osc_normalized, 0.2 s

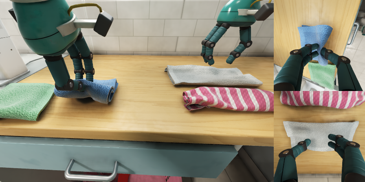R 546 -252 954, 1 1 -100, -3 100 1, 46, tips 0 -32 145, 12 31 147, -12 31 147. L 417 117 945, 32 1 -95, -95 4 -32, 3, tips 0 11 145, 12 -9 147, -12 -8 146. Base. Head 0 33. Camera 197 0 1063, 84 0 -54, 0 -100 0

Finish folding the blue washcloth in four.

[0.017, -0.006, -0.023, 0.006, 0.002, -0.044, 0.26, 0.000, 0.000, 0.000, 0.000, 0.000, 0.000, 0.000, 0.000, 0.000, -0.068, 0.000, -0.058, 0.000, -0.025, 0.001, 1.00, 0.000, 0.000, 0.000, 0.000, 0.000, 0.000, 0.000, 0.000, 0.000, 0.000, 0.000, 0.000, 0.000, 0.000]
